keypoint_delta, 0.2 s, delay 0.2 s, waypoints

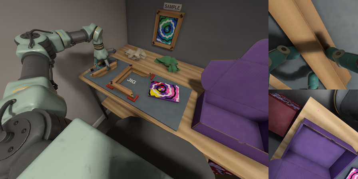R 494 199 -10, 0 100 0, -88 0 48, 142, tips 0 -82 147, 71 41 147, -71 41 147. L -222 452 591, 0 100 0, 71 0 -70, 46, tips 0 30 147, 27 -15 146, -27 -16 147. Base. Head 29 50. Camera 492, 0 77 64, 100 0 0

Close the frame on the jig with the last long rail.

R500500500500500499500500500 L500501500484501515515501485t500494498i493505497m508505497 B500500500 E500500
